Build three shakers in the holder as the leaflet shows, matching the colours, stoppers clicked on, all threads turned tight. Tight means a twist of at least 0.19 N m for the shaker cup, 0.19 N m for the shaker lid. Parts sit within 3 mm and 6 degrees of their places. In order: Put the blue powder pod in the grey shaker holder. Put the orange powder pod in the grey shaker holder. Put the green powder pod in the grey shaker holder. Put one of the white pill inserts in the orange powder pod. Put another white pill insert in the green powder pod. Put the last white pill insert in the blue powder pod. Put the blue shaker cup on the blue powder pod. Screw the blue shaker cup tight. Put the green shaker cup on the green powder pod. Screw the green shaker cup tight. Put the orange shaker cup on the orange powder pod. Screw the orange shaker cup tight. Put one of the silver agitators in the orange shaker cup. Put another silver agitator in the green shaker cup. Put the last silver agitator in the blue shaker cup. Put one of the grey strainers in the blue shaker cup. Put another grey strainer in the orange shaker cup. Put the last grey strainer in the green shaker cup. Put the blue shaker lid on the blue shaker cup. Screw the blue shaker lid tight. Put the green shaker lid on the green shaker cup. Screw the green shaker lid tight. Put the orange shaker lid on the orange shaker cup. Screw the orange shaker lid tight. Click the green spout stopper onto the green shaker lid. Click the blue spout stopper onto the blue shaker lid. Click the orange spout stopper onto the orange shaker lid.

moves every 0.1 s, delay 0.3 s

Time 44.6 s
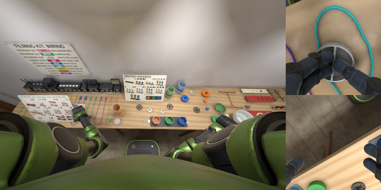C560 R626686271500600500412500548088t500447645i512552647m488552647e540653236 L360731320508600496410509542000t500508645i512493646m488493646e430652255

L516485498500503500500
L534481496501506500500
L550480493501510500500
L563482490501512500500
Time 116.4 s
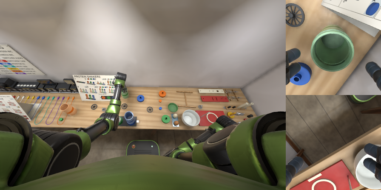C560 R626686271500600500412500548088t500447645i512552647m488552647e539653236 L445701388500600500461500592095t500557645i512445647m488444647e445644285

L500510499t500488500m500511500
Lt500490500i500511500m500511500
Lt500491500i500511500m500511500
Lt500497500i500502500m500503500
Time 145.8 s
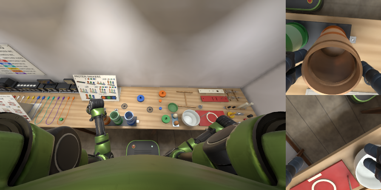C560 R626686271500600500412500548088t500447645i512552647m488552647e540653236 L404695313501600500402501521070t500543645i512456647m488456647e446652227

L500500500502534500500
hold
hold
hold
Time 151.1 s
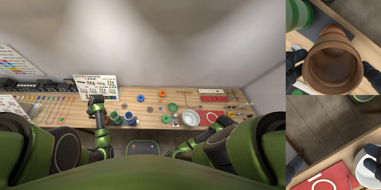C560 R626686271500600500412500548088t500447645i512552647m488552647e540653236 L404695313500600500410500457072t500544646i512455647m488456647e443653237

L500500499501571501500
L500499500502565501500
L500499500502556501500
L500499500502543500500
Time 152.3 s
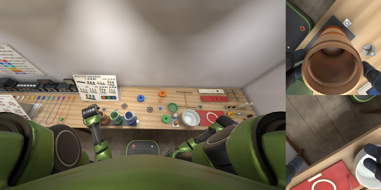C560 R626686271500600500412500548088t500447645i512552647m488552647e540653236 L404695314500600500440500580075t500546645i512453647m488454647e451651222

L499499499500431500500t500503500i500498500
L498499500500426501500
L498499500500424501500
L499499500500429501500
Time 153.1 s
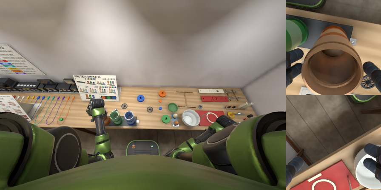C560 R626686271500600500412500548088t500447645i512552647m488552647e540653236 L404696313500600501405501468085t500551645i512449647m488450647e443653236

L500499498499499500500t500498500i500501500m500502500
L500499499500516500500t500492499i500504500m500507500
L500500499500538500500t500485498i500509499m500512499
L500500499500556500500t500484498i500510499
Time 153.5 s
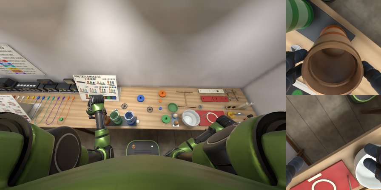C560 R626686271500600500412500548088t500447645i512552647m488552647e540653236 L404696313500600501414500449072t500545646i512456647m488456647e442654240

L500500499500567501500t500482498i500514499m500516499
L500499499501571501500
L500499500501572501500
L500499500501566501500
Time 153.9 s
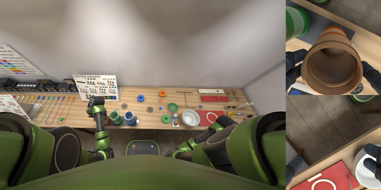C560 R626686271500600500412500548088t500447645i512552647m488552647e540653236 L404696313501600500400501494070t500543645i512456647m488456647e444653232

L500499500502557501500
L500499500502544501500
L499499500502531500500
L499499500501519500500
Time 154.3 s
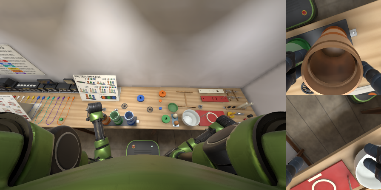C560 R626686271500600500412500548088t500447645i512552647m488552647e540653237 L404696313501600499417501556070t500543645i512456647m488456647e449651223

hold
hold
hold
hold
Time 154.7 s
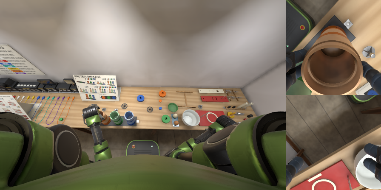C560 R626686271500600500412500548088t500447645i512552647m488552647e540653236 L404696313500600500440500580070t500543645i512456647m488456647e451651222

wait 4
L500499500
hold
hold
L500499500501499500500t500489499i500509499m500511499
Lt500497500i500502500m500503500
L499499499501498500500t500501500i500499500m500499500
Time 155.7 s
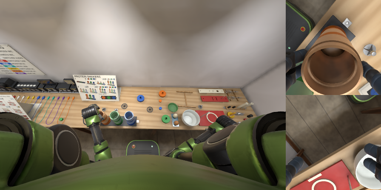C560 R626686271500600500412500548088t500447645i512552647m488552647e540653236 L404696314500600500442500581070t500543645i512456647m488456647e451651222

L499500499500494501500t500502500i500498500m500498500
L499500498500477500500t500503500i500497500m500497500
L500500498500456500500t500506500i500495500m500495500
L500500498500439500500t500507500i500495500m500494500
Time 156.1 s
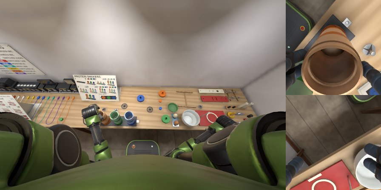C560 R626686271500600500412500548088t500447645i512552647m488552647e540653236 L404696314500600500439500579074t500545645i512454647m488454647e451651222

L499499499500429501500t500505500m500497500
L498499500500425501500
L498499500500425501500
L499499500500431501500
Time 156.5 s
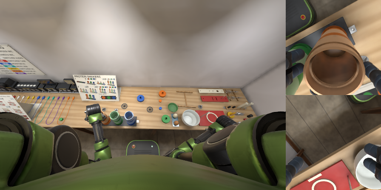C560 R626686272500600500412500548088t500447645i512552647m488552647e540653237 L404696313501600500404501529086t500552645i512450647m488449647e447652226

L499499499499442501500t500496500i500503500m500503500
L500499499499461500500t500488500i500511500m500511500
Lt500488500i500512500m500511500
Lt500494500i500511500m500511500
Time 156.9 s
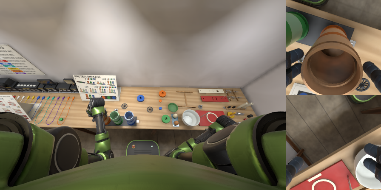C560 R626686271500600500412500548088t500447645i512552647m488552647e540653236 L404696313500600501406501465085t500552645i512450647m488449647e443653236

L500499499499501500500t500498500i500501500m500500499
L500499499500520500500t500491500i500505500m500504500
L499500500500542500500t500483498i500510499m500509499
L500500500500559500500i500511499
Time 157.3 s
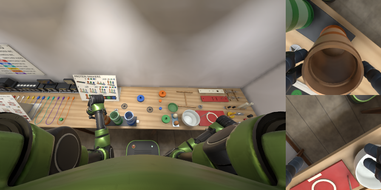C560 R626686271500600500412500548088t500447645i512552647m488552647e540653236 L404696313500600500413500450073t500546646i512456647m488456647e442654240

L500500499500568500500t500482497i500515498m500514499
L500499499501571501500i500516499m500515499
L500499499501571501500
L500499500502564501500
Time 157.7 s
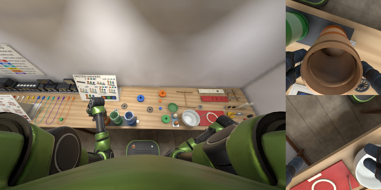C560 R626686271500600500412500548088t500447645i512552647m488552647e540653236 L404696313501600499400501498070t500543645i512455647m488456647e444653232

L500499500502555501500
L499499500502541501500
L499499500502528500500t500486499i500513499m500511499
L499499500501516500500t500495500i500505500m500504500
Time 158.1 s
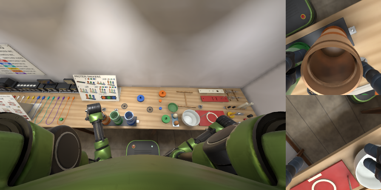C560 R626686271500600500412500548088t500447645i512552647m488552647e540653236 L404696314500600499427501568070t500543645i512456647m488456647e449651223

L500499500501507500500t500501500i500499500m500499500
Lt500502500i500498500m500498500
L500499499501496500500t500503500i500497500m500497500
L500500499500480500500t500504500i500496500m500496500
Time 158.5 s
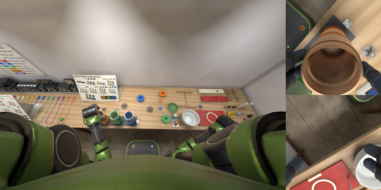C560 R626686271500600500412500548088t500447645i512552647m488552647e540653236 L404696314500600500441500581073t500545645i512454647m488455647e451651222

L500500498500459500500t500507500i500494500m500494500
L499500499500443500500i500496500m500496500
L499499499500434500500i500498500
L498499500500431501500
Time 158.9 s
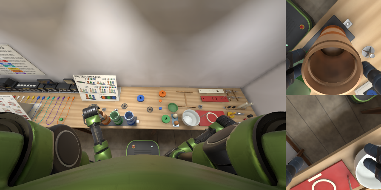C560 R626686272500600500412500548088t500447645i512552647m488552647e540653237 L404696313501600500424501565083t500550645i512449647m488450647e450651223

L498499500500430501500
L499499500500437501500
L499499499500446501500t500496501i500502500m500503500
L500499499499464500500t500487501i500511500m500511500
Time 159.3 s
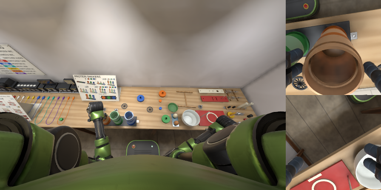C560 R626686271500600500412500548088t500447645i512552647m488552647e540653236 L404696313501600501400501507086t500552645i512449647m488449647e445653230

L500499499499481500500t500488500m500512500
L500499499t500490500i500511500m500511500
L500499499500502500500t500499500i500500499m500502500
L500499499500520500500t500492499i500504500m500506500
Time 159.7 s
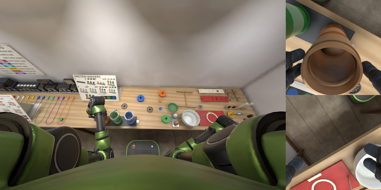C560 R626686271500600500412500548088t500447645i512552647m488552647e540653236 L404696313500600501408500461072t500545646i512455647m488455647e443653237

L500499499500540500500t500485498i500509499m500511499
L500500499500557500500t500483497i500512499m500513499
L500499499500564500500t500482497i500514498m500516498
L500499499501561501500
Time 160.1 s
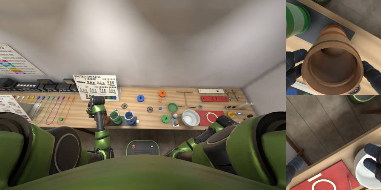C560 R626686271500600500412500548088t500447645i512552647m488552647e540653236 L404696313500600500403500475071t500544646i512455647m488455647e443653235

L499499500501553501500i500514499
L499499500501540501500
L499498500501528501500
hold
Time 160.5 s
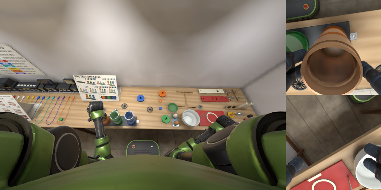C560 R626686271500600500412500548088t500447645i512552647m488552647e540653237 L404696313501600499410501543070t500543645i512456647m488456647e447652226

hold
L500499500501504500500
hold
hold
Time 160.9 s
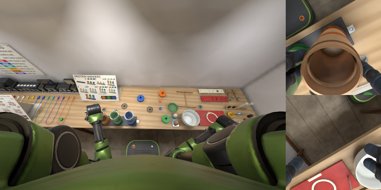C560 R626686271500600500412500548088t500447645i512552647m488552647e540653236 L404696313500600500418500558070t500543645i512456647m488456647e449651223

hold
L500498500t500486498i500511499m500513499
Lt500495500i500504500m500505500
L500497499t500501500i500499500m500499500
L500495499t500502500i500498500m500498500
L500488499t500503500i500497500m500497500
L500479499t500504500i500496500m500496500
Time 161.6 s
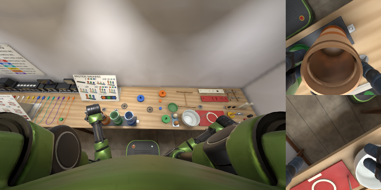C560 R626686271500600500412500548088t500447645i512552647m488552647e540653236 L404696314500600500419500558072t500544645i512454647m488455647e449651223

L500471500t500508500i500493500m500493500
L498467502i500496500m500496500
L494465514500497500500
L488466528500494500500
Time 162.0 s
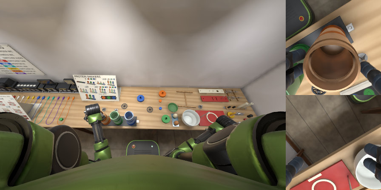C560 R626686271500600500412500548088t500447645i512552647m488552647e540653236 L404691314500600501420500559081t500549645i512450647m488451647e448651224

L482476543500491500500
L478490553499489500500t500495500i500504500m500504500
L477508557499488500500t500487500i500512500m500512500
L478522555500489500500t500487500i500512500
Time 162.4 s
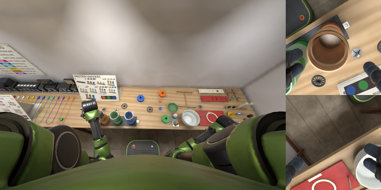C560 R626686272500600500412500548088t500447645i512552647m488552647e539653237 L402682319500600501418499557088t500553645i512448647m488448647e444653234

L481537546500491500500t500487500i500512500m500512500
L485549536501493500500t500488500i500512500m500512500
L489558525501495500500t500488500i500512500m500512500
L493562517501496500500t500488500i500512500m500512500
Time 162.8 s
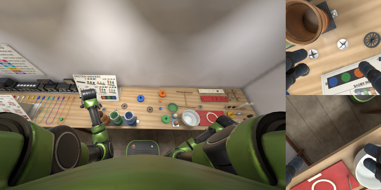C560 R626686271500600500412500548088t500447645i512552647m488552647e540653236 L395684335500600500411500546066t500542645i512458647m488458647e438653251

L496559509t500489500i500512500m500512500
L498551504t500496499i500503499m500504499
L500535501t500498500i500503500m500503500
Lt500497499i500502499m500503499
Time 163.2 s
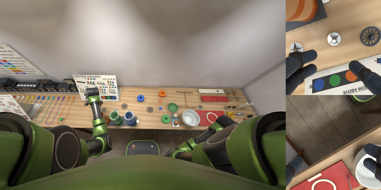C560 R626686271500600500412500548088t500447645i512552647m488552647e540653236 L391701344501600500409501541039t500528645i512472647m488472647e436653257

Lt500491498i500508499m500507499
Lt500500501i500501500m500501500
L500500499t500495499i500504499m500504499
Lt500503502i500499501m500499501
